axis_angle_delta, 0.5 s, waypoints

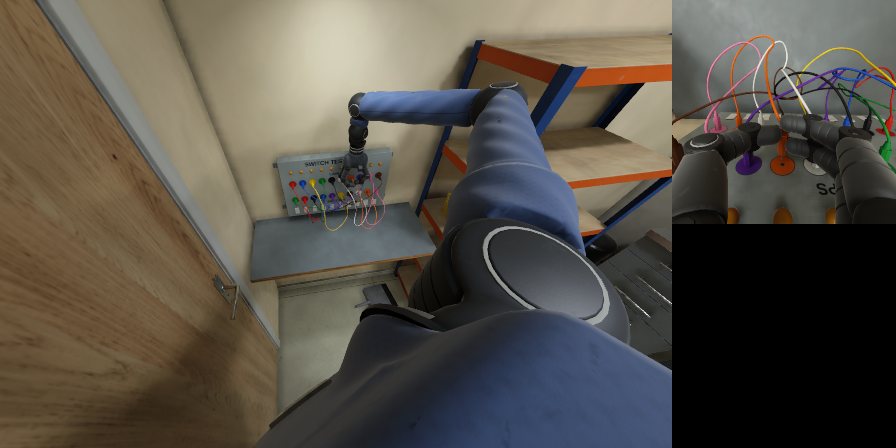R 688 -741 257, 4 -1 -100, 59 81 2, 0, tips 0 -14 158, 15 4 160, -15 12 161. Base. Head -44 46. Camera 113 -67 915, 49 -48 -73, -70 -72 0

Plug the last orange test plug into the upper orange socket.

position: 1.1 -0.7 -0.4; rotation: -0.61 -0.55 -0.57 0.5; thumb: 0.0 1.4 -0.8; index: 0.0 -1.2 -0.8; middle: 0.0 -1.4 -0.7
base: 0.0 0.0 0.0
